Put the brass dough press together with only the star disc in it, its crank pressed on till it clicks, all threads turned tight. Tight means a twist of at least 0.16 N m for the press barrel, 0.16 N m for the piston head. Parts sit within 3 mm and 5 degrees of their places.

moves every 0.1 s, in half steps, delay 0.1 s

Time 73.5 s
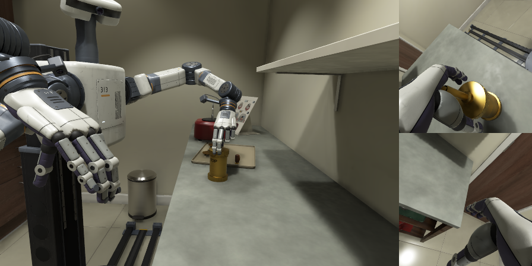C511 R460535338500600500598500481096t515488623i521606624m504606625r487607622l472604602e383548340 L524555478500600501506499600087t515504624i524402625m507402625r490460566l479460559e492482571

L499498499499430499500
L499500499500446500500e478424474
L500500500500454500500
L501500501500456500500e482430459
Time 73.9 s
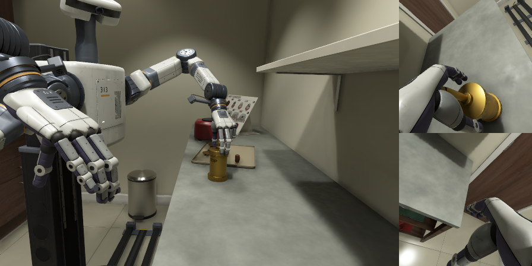C511 R460535338500600500598500481096t515488623i521606624m504606625r487607622l472604602e383548340 L524555478500600500464500593087t515504624i524402625m507402625r490460566l478461560e487467567

L500500500500456500500e489460474
L497502500501454501500e496484487
L500500500500452500500e504510504
L501500499500450500500e514532514
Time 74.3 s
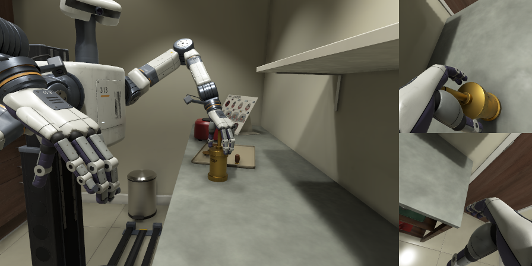C511 R460535338500600500598500481096t515488623i521606624m504606625r487607622l472604602e383548339 L523555478500600501438499578087t515504624i524402625m507402625r490460566l478461560e485462564

L503500500499450499500e520544517
L503500500500440500500e527552510
L500500500500416500500e540548484
L500500500500394500500
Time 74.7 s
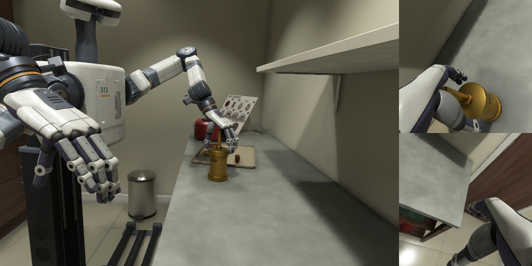C511 R460535338500600500598500481096t515488623i521606624m504606625r487607622l472604602e383548339 L523555479499600500411499545087t515504624i524402625m507402625r490460566l478461560e491472565

L500500497500384500500
L500500497501384499500e544478385
L500500500501384499500
L500500500503384500500t500495500i500505500m500505500e530492390
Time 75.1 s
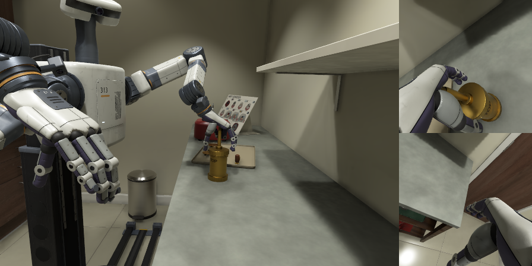C511 R460535338500600500598500481096t515488623i521606624m504606625r487607622l472604602e383548339 L524554478501600499410500457086t515504624i524403625m507403625r490460566l478461560e500470545

L500502500501384501500
L499502499501400501500t500495500i500505500m500505500e518508424
L500504500501440501500t500496500i500505500m500505500
L500504500t500495500i500505500m500505500
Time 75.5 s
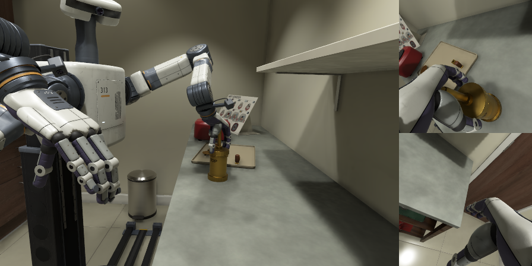C511 R461535338500600500598500481096t515488623i521606624m504606625r487607622l472604602e383548339 L524555478500600500447500415072t515497624i524410625m507410625r490460566l478461560e503471531

Li500505500m500505500
L499502501t500501500i500501500m499500500
Lt500491500i500504500m500504499r500500499l501500499
Lt500479499i499510500m500509499r500500497l501500497
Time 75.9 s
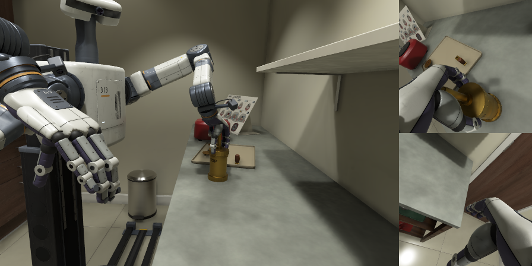C511 R460535338500600500598500481096t515488623i521606624m504606625r487607622l472604602e383548339 L524555478500600500447500415070t516497624i524412625m506411625r490460566l479461559e503472530

Lt501468497i499515500m500514498
L501506501t501470497r500500497l501500497
L501512501500504500500t501469496i498517499m500516498r500500497l501500497
L501512501500536500500r500500497
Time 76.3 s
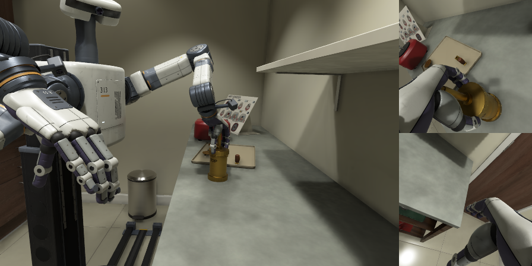C511 R460535338500600500598500481096t515488623i521606624m504606625r487607622l472604602e383548339 L524555478501600500445501417067t515495624i524413625m506412625r490460561l479461555e504472530

L501512501499580501500t502469496r500500497l500500498e488492551
L501512501499608501500r500499497l500500498e481492578
L500512500500616503500e476500593
L500512500501618501500e472512606
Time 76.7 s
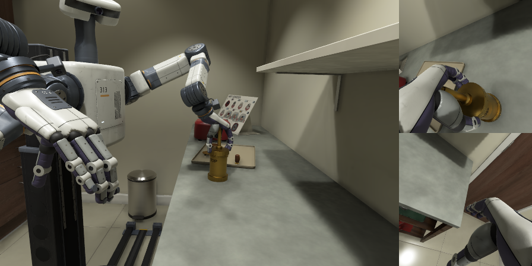C511 R460535338500600500598500481096t515488623i521606624m504606625r487607622l472604602e383548340 L524555478500600500407500464067t515495624i523413625m506413625r490460558l479461553e500470543

L500512500500620500500i499515499m500514498r500499498l500499499e465522616
L500512500499616501500e460528611
L499512501500614503500e458526597
L499512501500600500500r499499499l500499499e464514566
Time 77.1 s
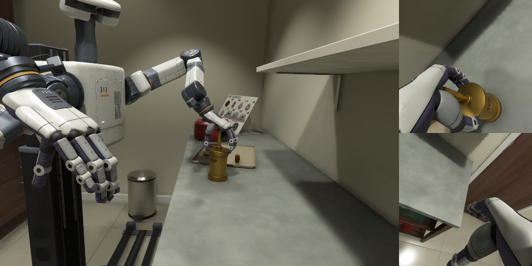C511 R460535338500600500598500481096t515488623i521606624m504606625r487607622l472604602e383548340 L523555478500600500409500542067t515495624i524413625m506413625r491459557l479460552e492473564

L499512501500582500500e473496535
L499512501500570503500e481488515
L500512500500564503500e491496508
L501512501499562501500e501528518
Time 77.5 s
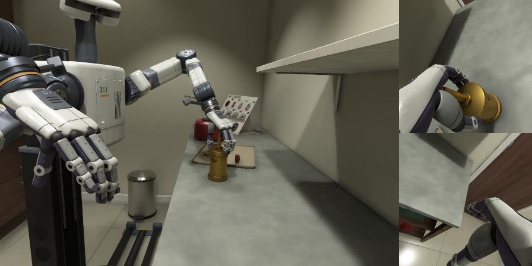C511 R460535338500600500598500481096t515488623i521606624m504606625r487607622l472604602e383548340 L523555478500600500446500584067t515495624i524413625m506413625r490458556l478459551e488472569

L501512501500560500500e510564530
L501512501501560501500e517588529
L500512500501562501500e520592520
L500512500500574503500e525602509
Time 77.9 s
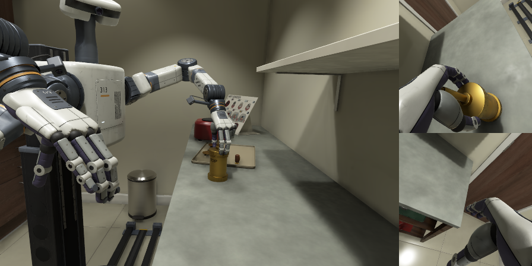C511 R460535338500600500598500481096t515488623i521606624m504606625r487607622l472604602e383548340 L523555478501600500479500598067t515495624i524413625m506413625r490458556l478459551e490486575

L501512501500586503500e533602491
L500512503501598501500e541580465
L501512501501608501500e549552441
L500512500501616501500e553534423
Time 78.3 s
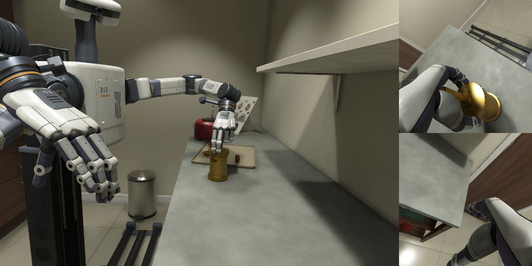C511 R460535338500600500598500481096t515488623i521606624m504606625r487607622l472604602e383548339 L523555478501600500541499591067t516495624i524413625m506413624r490458556l478459551e497501569

L501512501501620501500e554518409
L501512501501620501500e549510402
L501512501501618501500e541494402
L501512501501618501500e534492403
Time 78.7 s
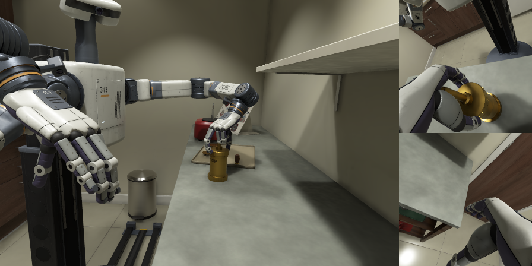C511 R460535338500600500598500481096t515488623i521606624m504606625r487607622l472604602e383548339 L523556478500600499594500533067t516495624i524413625m506413624r490458556l478459551e506502551

L501512501501620499500e525488411
L501512501501620499500e518466413
L503512500503618500500e507440421
L503506500503594500500t500484500i499508500m500507500e501438435
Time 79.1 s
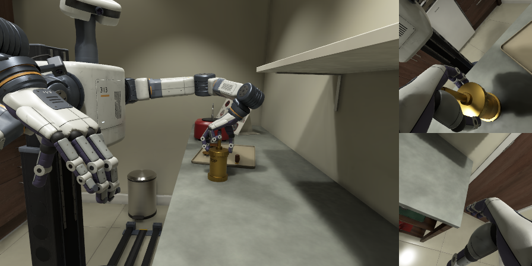C511 R460535338500600500598500481096t515488623i521606624m504606625r487607622l472604602e383548339 L523556478500600499589500454067t516495624i524413625m506413624r490458556l478459551e510495535

L503500500503550500500t499500500i500501500m500501500
L501496501500518500500t500502500i500498500m500498500
L501496499t500504500i500496500m500496500
L501496499500476500500t500509500i500490500m500490500r500501502l500501502
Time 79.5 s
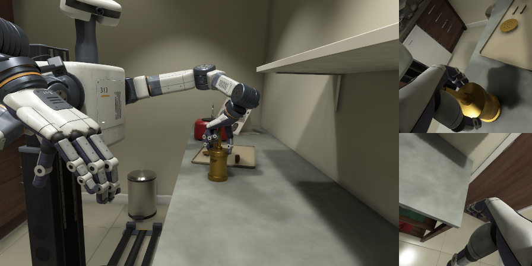C511 R461535338500600500598500481096t515488623i521606624m504606625r487607622l472604602e383548339 L523555479500600500576500435072t516498624i524411625m506411625r490458556l478459551e510490531

L500498497500432500500t499507500l501502503e497502525
L500500500500398500500t499503500i500495500m500495500r500501506l501501505
L500500503500384500500r500501504e488504571
L500500503500382500500l500500502e482502582
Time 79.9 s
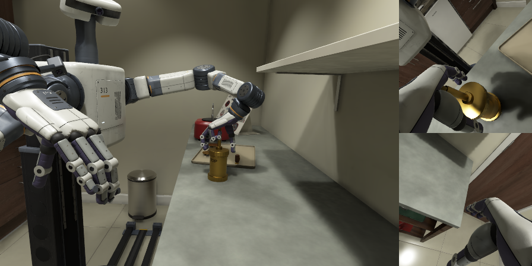C511 R461535338500600500598500481096t515488623i521606624m504606625r487607622l472604602e383548339 L523555478500600501600500499087t515504624i524402625m506403625r490460562l479461556e509491539

L500500503500384500500r500500502l500500502e472494592
L500500500499384499500r500500502
L500500500499384499500r500500502e458486594
L500500500497382500500r500500502l500500502
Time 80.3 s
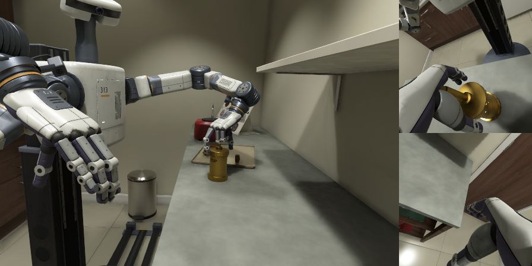C511 R460535338500600500598500481096t515488623i521606624m504606625r487607622l472604602e383548340 L524555478500600501570499571087t515504624i524402625m506403625r490460564l478461558e502490557

L499498501497382500500r500500502e444470586
L499498501499388499500r500500502
L499498499499394499500e450442543
L499500499499404499500l501500500
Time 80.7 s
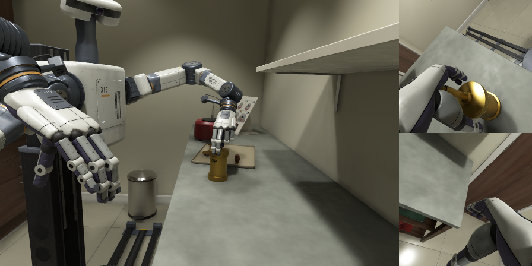C511 R460535338500600500598500481096t515488623i521606624m504606625r487607622l472604602e383548340 L524555479500600501510499599087t515504624i524402625m506403625r490460566l478461559e492482570

L499498499497424500500e466418491
L499500499499444501500
L500500500500456500500e481424460
L500500500500458500500e485442464
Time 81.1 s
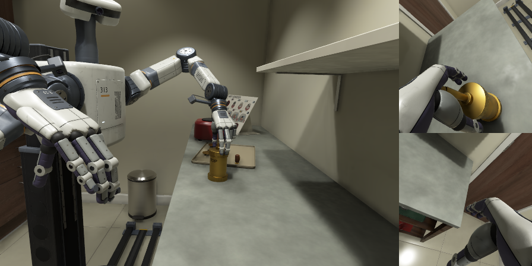C511 R460535338500600500598500481096t515488623i521606624m504606625r487607622l472604602e383548340 L524555478500600500466500594087t515504624i524402625m506403625r490460566l479461559e487466566

L500500500500458500500e490464479
L497500500500456500500e496484490
L500500500500452500500e503504500
L501500499500450500500e510528513
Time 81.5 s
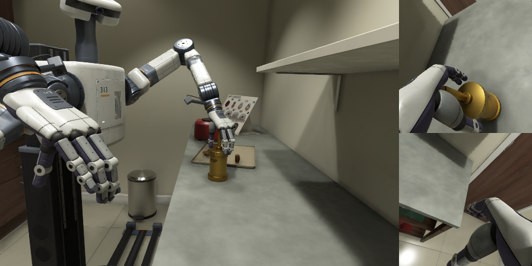C511 R460535338500600500598500481096t515488623i521606624m504606625r487607622l472604602e383548340 L523555478500600500440500580087t515504624i524402625m506403625r490460566l479461559e485462564

L503500500500448500500e518544519
L503500500500446500500e524550513
L501500499500424500500e538552493
L500500500500400500500
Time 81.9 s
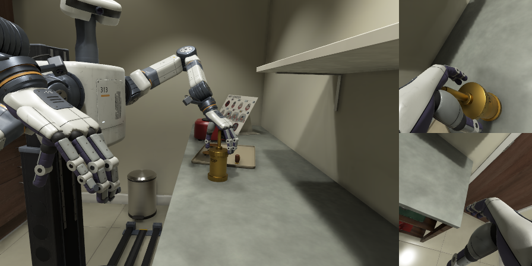C511 R460535338500600500598500481096t515488623i521606624m504606625r487607622l472604602e383548340 L524555479499600500413499549087t515504624i524402625m506403625r490460566l479461559e490472566

L499500499500386500500
L500500497501384499500
L500500497501382499500e540484383
L500500500503384500500t500495500i500505500m500506500
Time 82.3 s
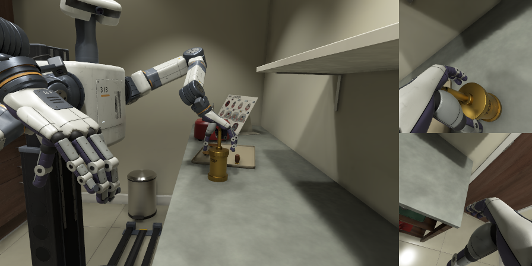C511 R460535338500600500598500481096t515488623i521606624m504606625r487607622l472604602e383548340 L524555478500600499404500472087t515504624i524402625m506403625r490460566l479461559e499471547

L500502500501382501500e525498397
L499502499501390501500t500496500i500505500m500506500
L499504499501428501500t500496500i500505500m500505500
L499506501t500496500i500505500m500505500
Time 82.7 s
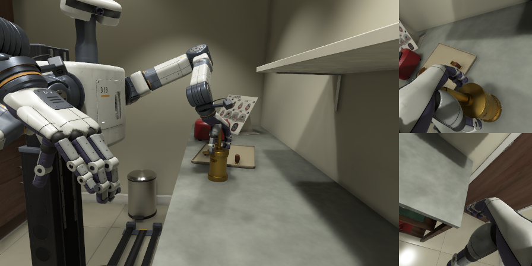C511 R460535338500600500598500481096t515488623i521606624m504606625r487607622l472604602e383548339 L524555478501600500445500417074t515499625i524409625m506410625r490460566l479461559e504472531

Lt500496500i500505500m500505500
Lt500496500i500505500m500500501
L500500500500500500500t499500500i500501500m500500501
Lt500489500i499505500m500505499r500500499l500500499
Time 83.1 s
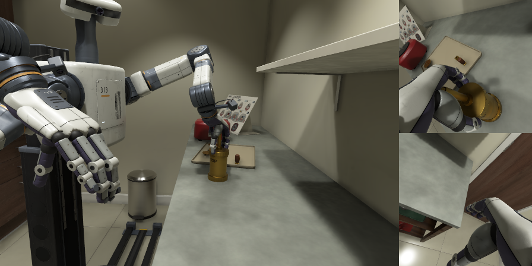C511 R460535338500600500598500481096t515488623i521606624m504606625r487607622l472604602e383548339 L524555478500600500446500416070t516497624i524412625m506411626r490460566l479461559e504472531

Lt500477499i499510500m500512498r500500497l500500497
L500504500t501469497i499515499m500516497
L500510500r500500497l501500497
L501512501500524500500t501469496i499516499m500516497r500500497l501499498
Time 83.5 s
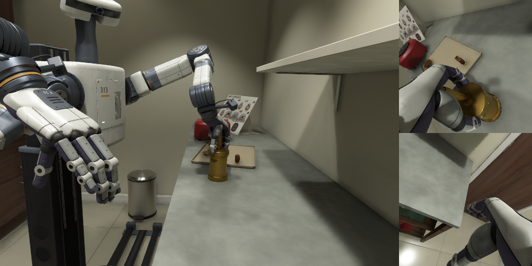C511 R460535338500600500598500481096t515488623i521606624m504606625r487607622l472604602e383548339 L524556478500600500447500415067t515495624i524414625m506413625r490460563l479461556e504473531

L501512501500566500500l501499498e491492539
L501512501501602501500m500516498r500500497l500500498e484490566
L500512500501616501500e478496586
L500512500501620501500t503469496m500515498r500499497l500500498e472506603
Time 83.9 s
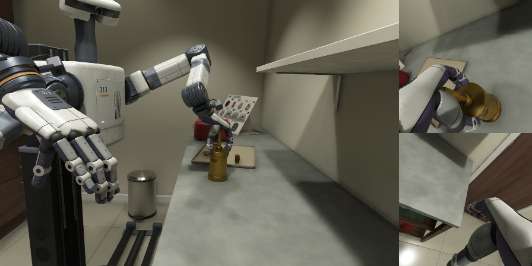C511 R460535338500600500598500481096t515488623i521606624m504606625r487607622l472604602e383548340 L524556478500600500405500468066t515495624i524414625m506413625r490460559l479460554e501471542

L500512500501618501500e466516611
L500512500500618500500e460524611
L499512501499616501500r500499498l500499499e456528601
L499512501500606500500e461520577
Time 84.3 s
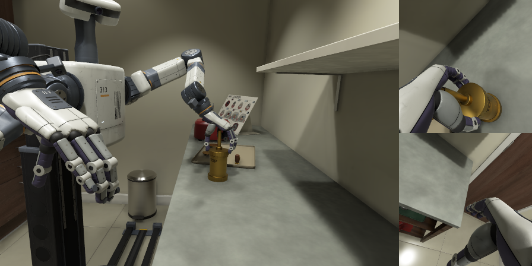C511 R460535338500600500598500481096t515488623i521606624m504606625r487607622l472604602e383548340 L524556478500600500407500536066t515495624i524414625m506414625r490459557l479460552e493474563

L499512501500588500500e470500543
L499512501501572501500r499499499l500499499
L499512501500566503500
L501512501499562501500e497518514
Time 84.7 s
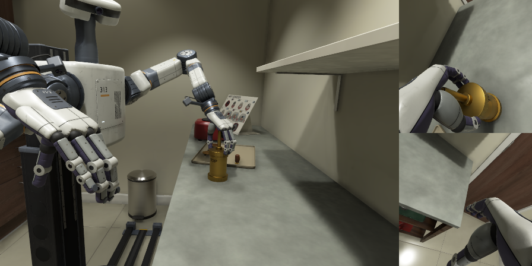C511 R460535338500600500598500481096t515488623i521606624m504606625r487607622l472604602e383548340 L523556478500600500444500583066t516495624i524414625m506414625r490458556l478458551e488472569

L501512501500560500500e507554527
L501512501500560500500e514580531
L501512501501560501500e517588526
L499512501500566503500e521580507
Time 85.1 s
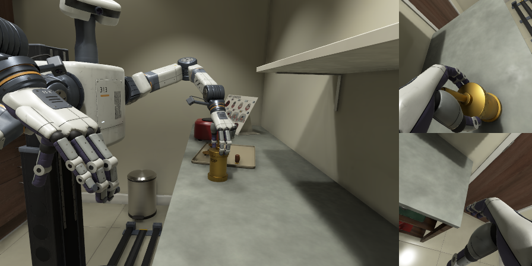C511 R460535338500600500598500481096t515488623i521606624m504606625r487607622l472604602e383548340 L524556478501600500476500597066t517496624i524414625m506414625r490458556l478458551e490484574

L499512501500578503500
L500514503499588501500
L500516503500600500500e544544451
L500520503501610501500e550534434
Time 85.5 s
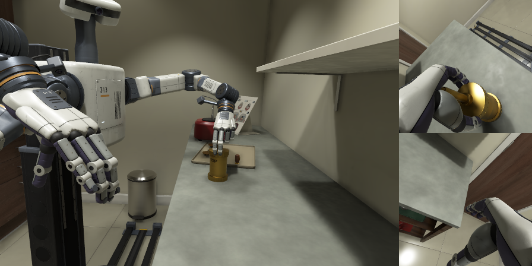C511 R460535338500600500598500481096t515488623i521606624m504606625r487607622l472604602e383548340 L523556478501600500533500595066t517495624i524414625m506414625r490458556l478458551e496495570

L501522501501618501500e555530416
L501524501501620501500t500468497r500499500e551524409
L501526501501618501500e545516403
L501526501501618501500e540512400
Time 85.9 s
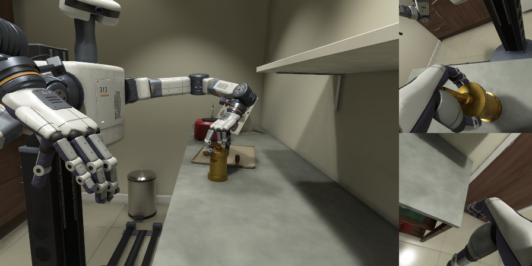C511 R460535338500600500598500481096t515488623i521606624m504606625r487607622l472604602e383548340 L523556478501600499591500542067t516496624i524414625m506414625r490457556l478458551e505499553

L503526503503620500500e531508406
L503526503503618500500e522506417
L504526501501618501500e517486417
L504526501503610503500e507468432
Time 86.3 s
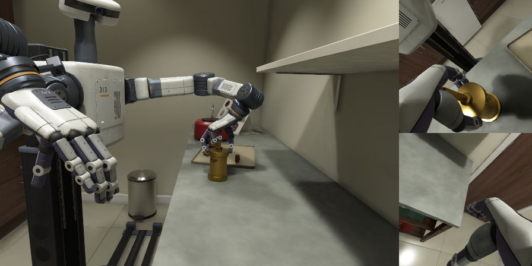C511 R460535338500600500598500481096t515488623i521606624m504606625r487607622l472604602e383548339 L523557478501600499593499464067t520496624i523414625m506415624r490457556l478458551e510497537

L504522501503576503500e502470453
Le502492479
L501520501501510501500
hold
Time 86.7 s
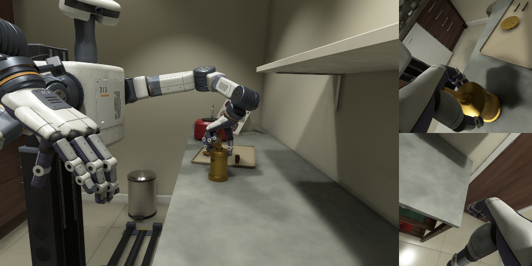C511 R460535338500600500598500481096t515488623i521606624m504606625r487607622l472604602e383548340 L523557478500600500577500436067t520497624i523414625m505415624r490457556l478458551e510493531

hold
L501504501t498483500i500508500m500507500
L501492501t499500500i500501500m500501500
L503490500t500502500i500498500m500498500
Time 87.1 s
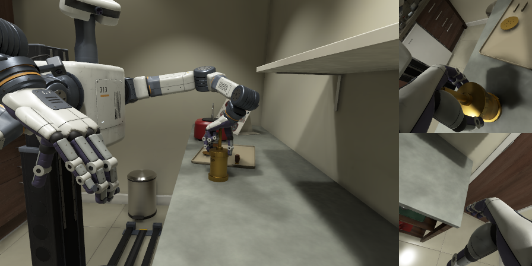C511 R460535338500600500598500481096t515488623i521606624m504606625r487607622l472604602e383548340 L523557478500600500577500436069t520498624i523414625m505415625r490457556l478458551e510493531

L501490499t501504500i500496500m500496500
Lt500509500i500489500m500489500r500501502l500501501
Lt497505500m501489500r500500504l501503503
Lt496501500i500494500m501493500r500501503l500501504
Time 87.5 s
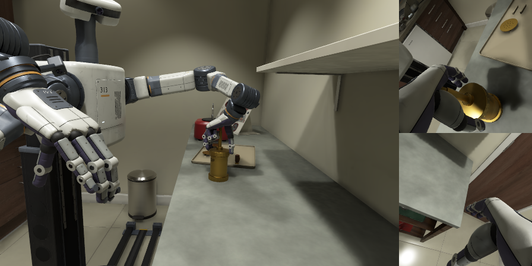C511 R460535338500600500598500481096t515488623i521606624m504606625r487607622l472604602e383548339 L523555478500600500576500435087t519506624i524404625m505404625r490458558l478460552e510492531

Lt496498500r500502506l501501503
Lr500502505l500499504
L500500500500476500500r500501505l501501504
L500498500499436499500r500500502l501501504e497502528
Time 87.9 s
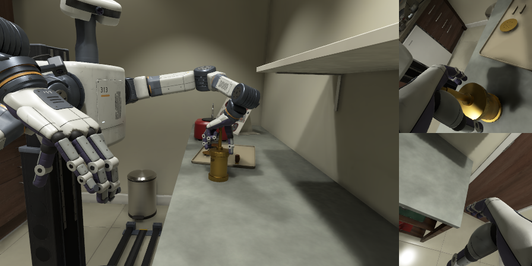C511 R460535338500600500598500481096t515488623i521606624m504606625r487607622l472604602e383548340 L523555478500600500579500439087t516504624i524402625m506402625r490460564l478460557e510492531

L501498501499402499500r500500502
L500496503500390500500e488500565
L500496503500388500500
L500492500500386500500e473494587
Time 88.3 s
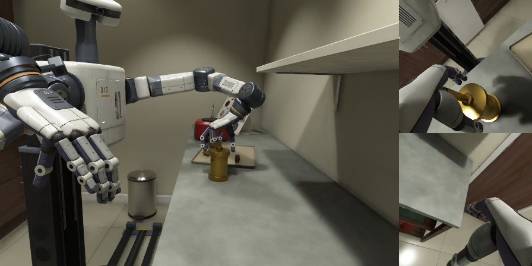C511 R461535338500600500598500481096t515488623i521606624m504606625r487607622l472604602e383548340 L524555478500600501600499505087t516504624i524402625m506402625r490460566l479461560e508493543

L500492500499386501500e468492590
L500492500499388501500e459488593
L499492501499392499500e452482591
L499492501499394499500e448476584
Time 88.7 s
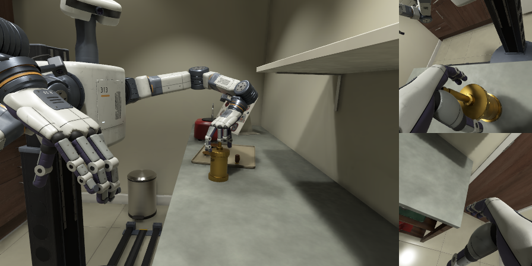C511 R461535338500600500598500481096t515488623i521606624m504606625r487607622l472604602e383548340 L524553478500600501560499580087t516504624i524402625m506402625r490460566l479461560e501490561

L499490499499402499500e451470567
L499490499499410499500e454468553
L499492499499420499500e460460536
L499492501499428501500e466464525
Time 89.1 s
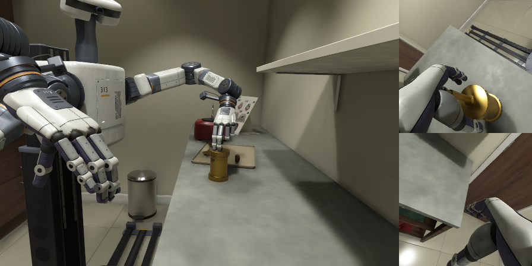C511 R460535338500600500598500481096t515488623i521606624m504606625r487607622l472604602e383548340 L524551478500600501510499600087t516504624i524402625m506402625r490460566l479461560e492483571

L514482514499436501500e470482526
L541464536500438500500e467494535
L566460565500440500500e464508543
L579474593500442500500e460518548
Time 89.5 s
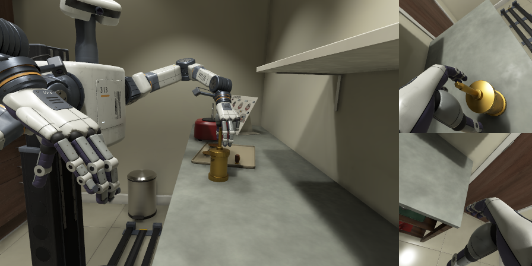C511 R460535338500600500598500481096t515488623i521606624m504606625r487607622l472604602e383548340 L532545487500600500462500592087t516504624i524402625m506402625r490460566l479461560e485481578

L581496611500442500500t499488500i500512500m500513500e460534550
L573514621500442500500e457538550
L559530624500442500500t500489500i500511500m500512500e456546549
L548544627503442500500t500490500i500512500m500512500e454552547
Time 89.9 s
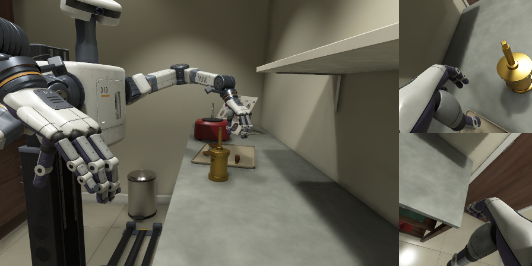C511 R460535338500600500598500481096t515488623i521606624m504606625r487607622l472604602e383548339 L546548511499600499429500570061t515492625i523415625m506416625r490460566l479461560e476489589

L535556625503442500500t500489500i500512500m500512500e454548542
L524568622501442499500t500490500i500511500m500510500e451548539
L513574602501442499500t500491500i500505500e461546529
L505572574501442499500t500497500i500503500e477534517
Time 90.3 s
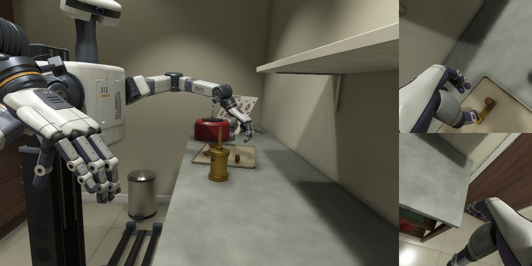C511 R460535338500600500598500481096t515488623i521606624m504606625r487607622l472604602e383548340 L551560532500600500409500541038t515481625i523427625m506428625r490460566l479461560e467499596

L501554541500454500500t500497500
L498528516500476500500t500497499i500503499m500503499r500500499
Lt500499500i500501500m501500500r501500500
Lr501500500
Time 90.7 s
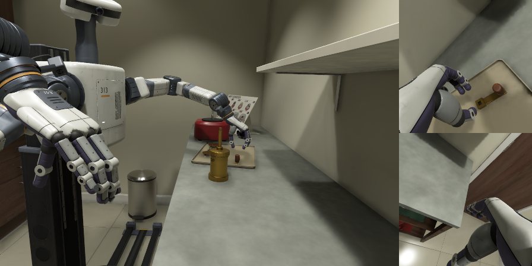C511 R460535338500600500598500481096t515488623i521606624m504606625r487607622l472604602e383548339 L551567538500600500402500521033t515477624i523430625m506429625r491460566l479461560e466501597

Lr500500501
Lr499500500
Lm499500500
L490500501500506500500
